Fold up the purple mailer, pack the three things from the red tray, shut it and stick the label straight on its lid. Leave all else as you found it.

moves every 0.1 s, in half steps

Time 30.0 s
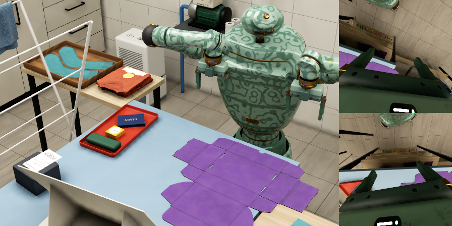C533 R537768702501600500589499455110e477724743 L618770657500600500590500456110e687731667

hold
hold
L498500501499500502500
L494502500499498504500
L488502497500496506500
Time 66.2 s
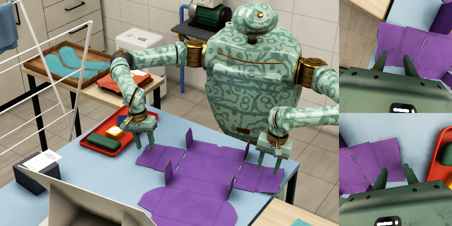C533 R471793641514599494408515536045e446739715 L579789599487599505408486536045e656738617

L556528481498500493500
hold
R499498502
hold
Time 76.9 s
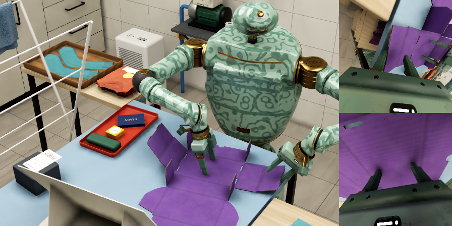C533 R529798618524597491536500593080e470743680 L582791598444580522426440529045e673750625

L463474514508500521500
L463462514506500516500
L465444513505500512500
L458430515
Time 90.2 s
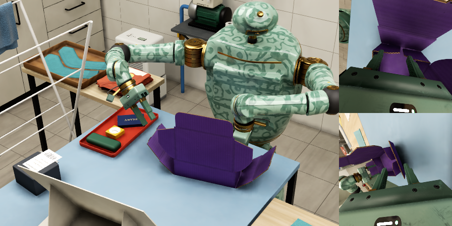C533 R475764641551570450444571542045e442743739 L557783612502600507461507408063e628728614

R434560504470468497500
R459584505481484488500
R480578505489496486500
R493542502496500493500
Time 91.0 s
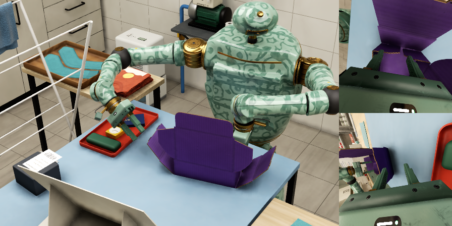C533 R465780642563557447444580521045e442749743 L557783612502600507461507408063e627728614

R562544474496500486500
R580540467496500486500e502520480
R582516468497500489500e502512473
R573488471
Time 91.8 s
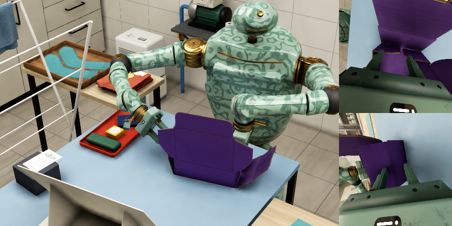C533 R494780631568550446452586519045e443753733 L557783612502600507461507408063e627728614

R559492476499500502500
R547500481502500507500
R533504487506500514500
R524508490508500517500
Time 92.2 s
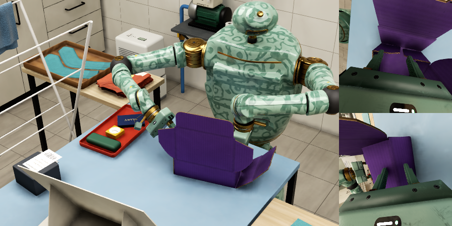C533 R503780628564555447447582521045e444751726 L557783612502600507461507408063e628728614

R521510492507498519500
R521514492511498526500
R521516492513500533500
R514516494515500536500e511458455
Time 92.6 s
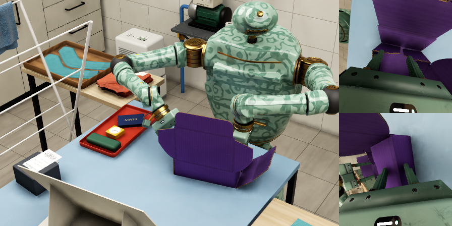C533 R506782626555568451435571526045e445746719 L556783612502600507461507408063e627728614

R507518496515500534500e512458458
R507520496513500533500
R506520495513500533500
R506520495513500533500
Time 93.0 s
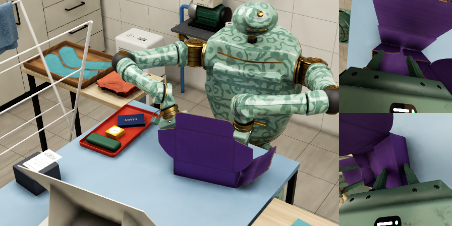C533 R507784626537583458420551531045e448738710 L556782612502600507461507408063e627728614

R503520497514500531500
R503522497514500531500
R503522497514500531500
R501520498513500533497
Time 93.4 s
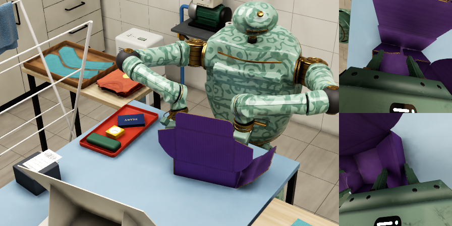C533 R508788626514593467410526535046e453731700 L557783612502600507461507408063e627728614

R498522499513500533496
R496520499513500533490
R492518498513500533500 L501514498
R482516484502500530500
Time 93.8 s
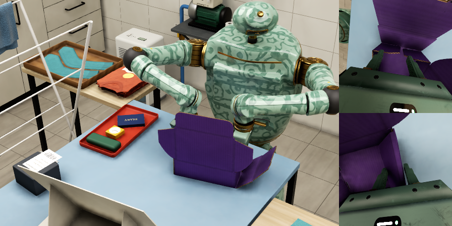C533 R508792625492597475407502536045e461725691 L557783612502600507461507408063e627728614

R471514471489500522500
R465514465484500518507
R466514465485500516500
R480510477
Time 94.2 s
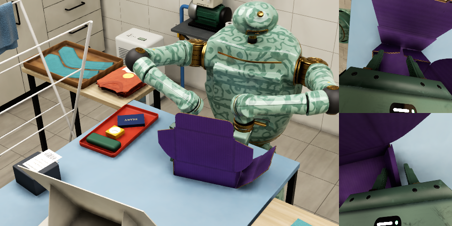C533 R501794619480592466407494536046e464725689 L557782612502600507461507408063e627728614

R492504491496500505500
R496502499499500502500
hold
R496502499500500500500
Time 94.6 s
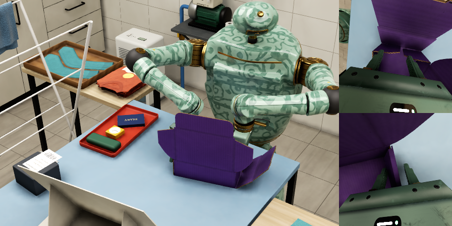C533 R501794618480591465407493536046e464725688 L557783612502600507461507408063e627728614

hold
hold
R498502499500500500492
hold
R496502501500502500492
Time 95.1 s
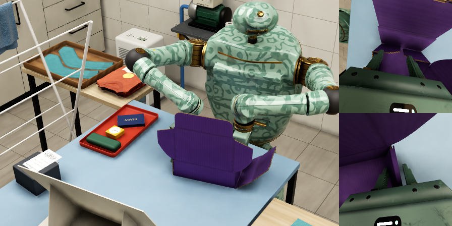C533 R501794618480591464407494536039e464725689 L557782612502600507461507408063e627728614

hold
R494502500501502502492
hold
R494502500501500502492
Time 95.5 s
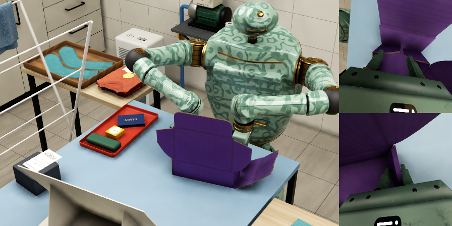C533 R501794618481591464407494536028e463725689 L556782612502600507461507408064e627728614

hold
R496504501503500505492
R496504499503502505500
R496504499501502502500
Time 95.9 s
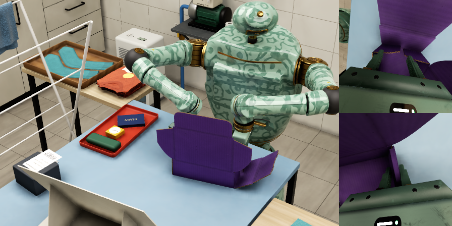C533 R501794618482591464407495536023e463726689 L556782612502600507462507408064e627728614

R498502499499502496500
R500500500496500491492
R500498500495500488500e487504515
R502500499498500493493
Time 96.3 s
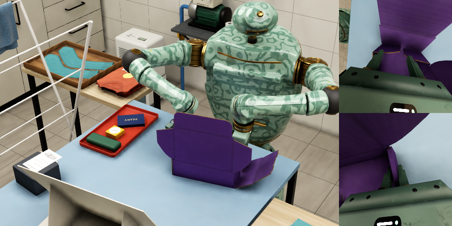C533 R501794618487591462407502536016e460727692 L556782612502600507461507408064e627728614

R502508499501500504500
R502512499504500509500
hold
R502512499504500501494
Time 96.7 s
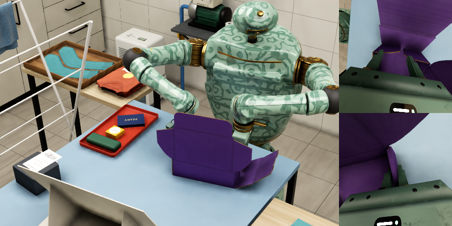C533 R500794618486591461407501536014e461726691 L556782612502600507461507408064e627728614

hold
hold
R502508499
R502504501502500501496
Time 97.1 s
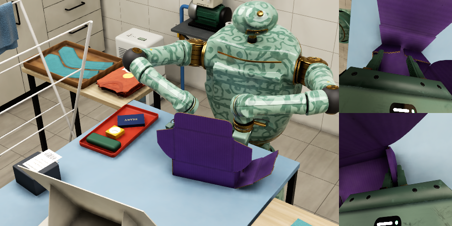C533 R500794618486591462407501536011e461726691 L556782612502600507461508408064e627728614

R502502501501502498500
R502500499499502496500
R502498499500500494500
R502498499500500494497
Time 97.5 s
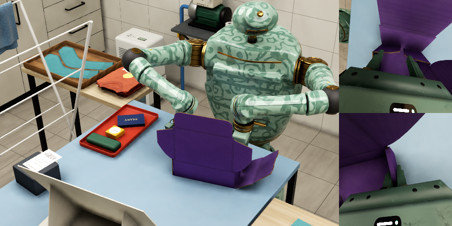C533 R500794618487591461407502536009e460727692 L556782612502600507461508408063e627728614

R502504499501500498500
R502510499501500502500
R502510499501500502497
R502510501502502501497
